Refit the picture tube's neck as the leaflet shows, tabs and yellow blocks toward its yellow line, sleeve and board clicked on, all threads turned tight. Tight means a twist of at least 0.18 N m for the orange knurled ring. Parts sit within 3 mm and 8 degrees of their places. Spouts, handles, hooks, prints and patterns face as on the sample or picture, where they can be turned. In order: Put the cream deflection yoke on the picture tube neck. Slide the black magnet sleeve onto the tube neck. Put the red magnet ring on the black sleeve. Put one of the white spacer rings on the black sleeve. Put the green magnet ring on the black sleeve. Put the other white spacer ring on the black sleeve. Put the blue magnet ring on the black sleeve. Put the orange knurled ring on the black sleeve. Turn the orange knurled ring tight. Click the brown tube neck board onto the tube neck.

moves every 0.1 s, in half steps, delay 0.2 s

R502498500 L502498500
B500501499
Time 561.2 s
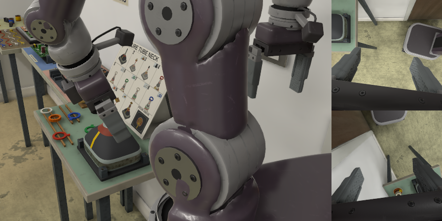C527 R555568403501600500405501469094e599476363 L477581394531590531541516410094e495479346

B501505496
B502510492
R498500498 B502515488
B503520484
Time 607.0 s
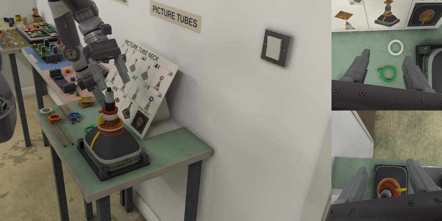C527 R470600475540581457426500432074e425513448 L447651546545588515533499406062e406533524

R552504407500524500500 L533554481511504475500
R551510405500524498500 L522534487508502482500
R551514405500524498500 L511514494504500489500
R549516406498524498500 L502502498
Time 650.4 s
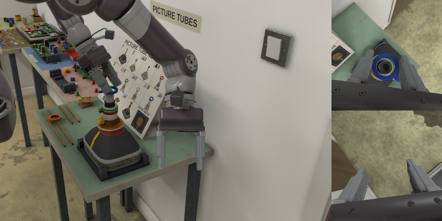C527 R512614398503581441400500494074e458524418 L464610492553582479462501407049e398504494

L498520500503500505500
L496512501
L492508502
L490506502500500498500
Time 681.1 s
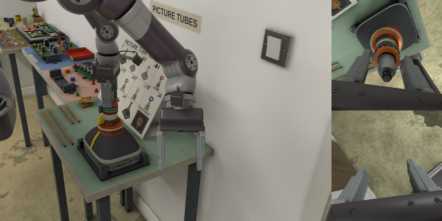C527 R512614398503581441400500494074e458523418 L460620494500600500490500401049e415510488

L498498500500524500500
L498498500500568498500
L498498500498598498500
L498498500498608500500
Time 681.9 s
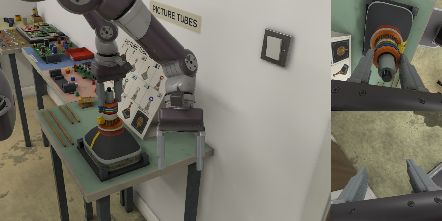C527 R512614398503581441400500494074e458523418 L460620494500600501408500462049e415510488

L498498502498610500500
L498498502498610500500
L498498502498610500500
L498498502498608500500
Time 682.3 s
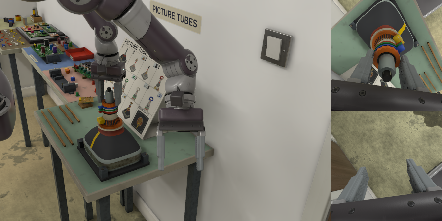C527 R512614398503581441400500494074e458523418 L460620494500600500409500542049e415510488

L500498502500608500500
L500498502500610498500
L500498502498610498500
L500498500498610498500
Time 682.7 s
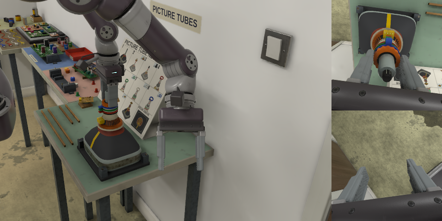C527 R512614398503581441400500494074e458523418 L459620494500600500470500595049e415510488

L500498500498610498500
L500498500498610500500
L500498500496610501500
L500498500496610501500
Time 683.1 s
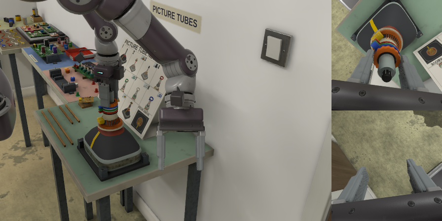C527 R512614398503581441400500494074e458523418 L460620494500600501550499586049e415510488

L500498500496608501500
L500498498496610501500
L500498498498610502500
L500498498498610502500
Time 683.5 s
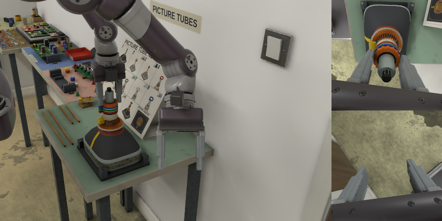C527 R512614398503581441400500494074e458523418 L460620494501600500598499521049e415510488

L500498498498610502500
L498498498500610502500
L498498498500608500500
L498498498500612500500
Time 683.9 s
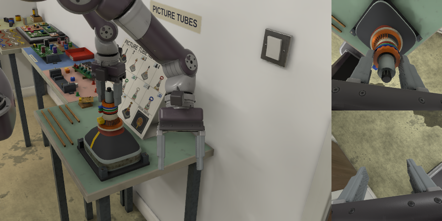C527 R512614398503581441400500494074e458523418 L460620494501600500582499442049e415510488

L498498498500588500500
L498498498500546500500
hold
hold
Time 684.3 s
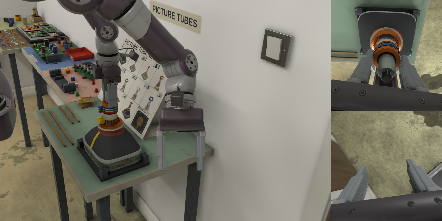C527 R512614398503581441400500494074e458523418 L460620494500600500538500408049e415510488

L498498498500510500526
hold
hold
hold
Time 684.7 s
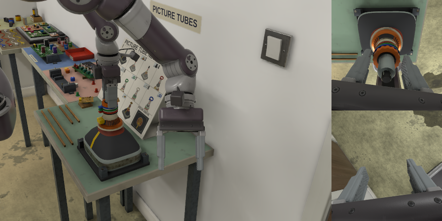C527 R512614398503581441400500494074e458523418 L460620494500600500536500407075e415510488

hold
hold
hold
L483488497503494503493
L466476493508488509500
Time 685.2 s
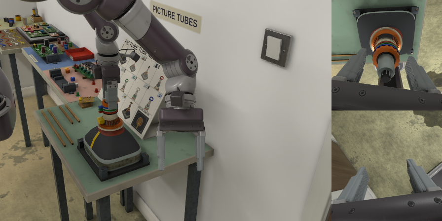C527 R512614398503581441400500494074e458523418 L460620494500600500534500406075e415510488

L445474491511484512500
L427478495514480516500
L431486523514476519500
L445494557514474519500
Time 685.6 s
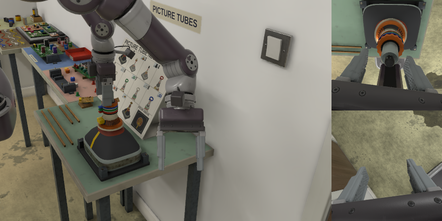C527 R512614398503581441400500494074e458523418 L451616492493600506543508410068e411505485

L454504581514472519500
L457512595516470519500
L460522599518470517500
L463532596519472512500
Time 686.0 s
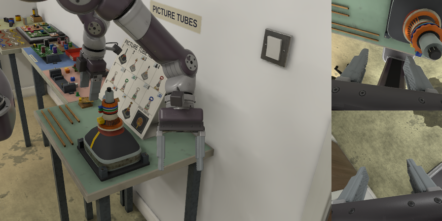C527 R512614398503581441400500494074e458523418 L440616505477596513558524422068e412507491

L469542593516484497500
L473548594512498479500
L477550593506512472500
L479550592503522469500
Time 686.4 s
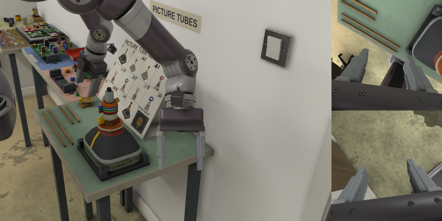C527 R512614398503581441400500494074e458523418 L433624526472594519569534435068e412513503

L478550591502526469500
Re502504502 L480548588500528471500e467526575
L482546588500528471500
L482548588500528471500
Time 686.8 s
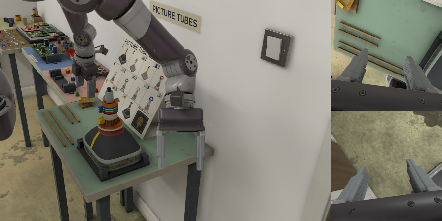C527 R512614398503581441400500494074e458523418 L429635546496597523563520425068e405518518

L478548589502530471500
L478546589502530471500
L480544588502528471500
L482544590502528471500
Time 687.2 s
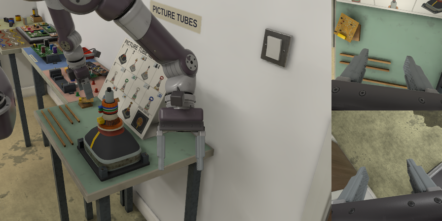C527 R512614398503581441400500494074e458523418 L424646565520596521549509413068e394529533

L481544592502530471500
L480542586502528473500
L482534567504522479500
L485522546503514485500
